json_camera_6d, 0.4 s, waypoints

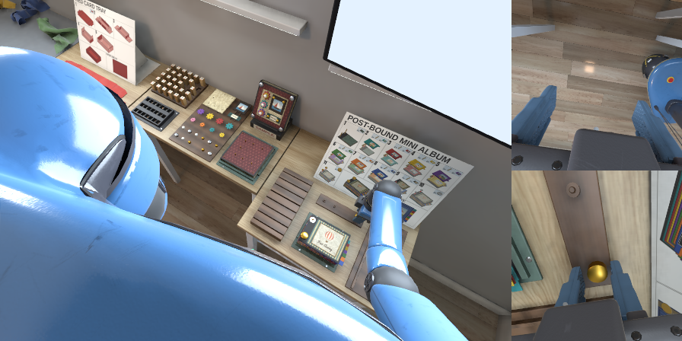R 392 170 939, 0 47 88, 52 -75 40, 34. L -467 -93 887, 0 47 88, 84 47 -25, 94. Base. Camera 938, 0 -47 -88
{"right": {"position": [0.392, 0.170, 0.939], "rotation": [-0.852, -0.462, 0.247, 0.524, -0.750, 0.403], "gripper": 0.034}, "left": {"position": [-0.467, -0.093, 0.887], "rotation": [0.536, -0.743, 0.399, 0.844, 0.473, -0.254], "gripper": 0.094}, "base": [0.000, 0.000, 0.000]}

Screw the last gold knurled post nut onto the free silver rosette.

{"right": {"position": [0.392, 0.174, 0.946], "rotation": [-0.852, -0.462, 0.248, 0.524, -0.753, 0.399], "gripper": 0.000}, "left": {"position": [-0.467, -0.093, 0.887], "rotation": [0.536, -0.744, 0.399, 0.844, 0.473, -0.254], "gripper": 0.094}, "base": [0.000, 0.000, 0.000]}
